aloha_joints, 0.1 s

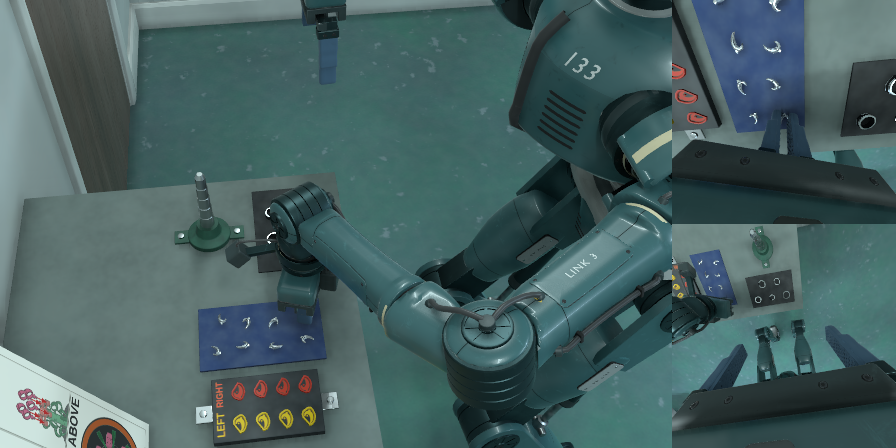R joints 105 26 -69 96 -72 115 -103, 406 -91 313, 0 0 -100, 0 -100 0, 110. L joints 85 31 -99 96 -95 79 -137, 463 108 17, -1 -1 -100, -38 -93 1, 10. Torso joints 333. Base. Camera 562 753 978, -14 -63 -77, -98 20 1
[1.485, 0.535, -1.719, 1.667, -1.652, 1.382, -2.387, 0.09, 1.827, 0.455, -1.203, 1.679, -1.262, 2.009, -1.805, 1.00, 0.333, 0.000, 0.000, 0.000]

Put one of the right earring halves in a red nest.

[1.509, 0.544, -1.706, 1.680, -1.635, 1.412, -2.330, 0.07, 1.827, 0.455, -1.203, 1.679, -1.262, 2.009, -1.805, 1.00, 0.333, 0.000, 0.000, 0.000]
